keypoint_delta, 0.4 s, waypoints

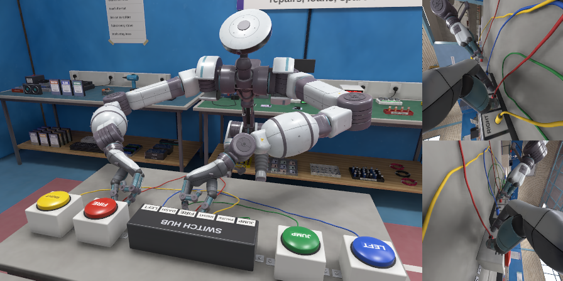R -291 517 805, -15 63 -77, 97 -7 -25, 11, tips 21 35 153, 23 80 155, 9 55 93. L -54 518 745, -19 62 -76, 97 0 -24, 11, tips 21 -36 153, 23 -80 155, 9 -54 92. Camera 567, 0 36 93, 100 0 0

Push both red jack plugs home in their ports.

R504450556504499499495500501t500501500i500500500m500500500 L522449551504501499496501502t500500500i500501500m500500500
